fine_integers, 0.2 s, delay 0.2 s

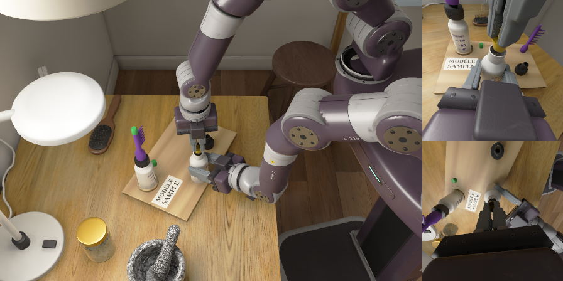R 458 -190 910, 0 0 -100, -99 11 0, 9. L 456 -186 826, 60 -70 -39, -76 -65 -1, 46. Base. Camera 557 442 1765, -12 -59 -80, -97 23 -2
45762,-18972,91045,-20934,23376,25,938,45580,-18581,82578,20778,-9726,13841,4643,0,0,0

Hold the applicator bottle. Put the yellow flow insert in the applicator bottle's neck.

45756,-18989,89573,-20930,23368,0,36,45581,-18590,82576,20779,-9726,13838,4300,2,0,0
